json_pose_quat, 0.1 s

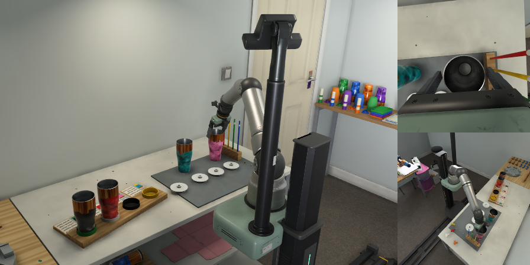R 680 -335 168, 34 0 -94, 0 -100 0, 101. Base. Camera -766 1060 986, 70 -61 -38, -65 -76 2
{"arm": {"position": [0.680, -0.335, 0.168], "rotation": [0.002, 0.985, 0.000, 0.174], "gripper": 0.101}, "base": [0.000, 0.000, 0.000]}

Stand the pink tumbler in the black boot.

{"arm": {"position": [0.680, -0.335, 0.165], "rotation": [0.002, 0.985, 0.000, 0.175]}}
